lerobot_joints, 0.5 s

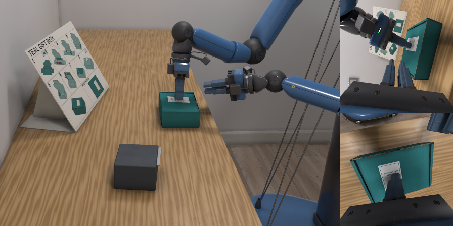R joints -19 26 89 11 -108 25, 556 -12 874, 4 20 -98, 3 98 20, 0. L joints -27 -24 124 -22 -24 116, 469 54 930, 93 -30 -21, -22 1 -97, 13. Torso joints 642. Base. Camera 792 1488 1492, -12 -90 -41, -99 12 4
{"right_j1.pos": -18.7, "right_j2.pos": 25.6, "right_j3.pos": 88.8, "right_j4.pos": 10.8, "right_j5.pos": -108.2, "right_j6.pos": 24.8, "right_grip.pos": 0, "left_j1.pos": -27.2, "left_j2.pos": -24.0, "left_j3.pos": 124.0, "left_j4.pos": -22.0, "left_j5.pos": -24.1, "left_j6.pos": 115.8, "left_grip.pos": 14, "t1.pos": 642.1, "forward.pos": 0.0, "left.pos": 0.0, "turn_left.pos": 0.0}

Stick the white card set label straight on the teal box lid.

{"right_j1.pos": -19.7, "right_j2.pos": 22.4, "right_j3.pos": 94.2, "right_j4.pos": 10.9, "right_j5.pos": -110.3, "right_j6.pos": 26.1, "right_grip.pos": 0, "left_j1.pos": -25.0, "left_j2.pos": -24.6, "left_j3.pos": 125.4, "left_j4.pos": -16.8, "left_j5.pos": -24.2, "left_j6.pos": 110.3, "left_grip.pos": 14, "t1.pos": 642.2, "forward.pos": -0.2, "left.pos": 0.1, "turn_left.pos": 0.0}
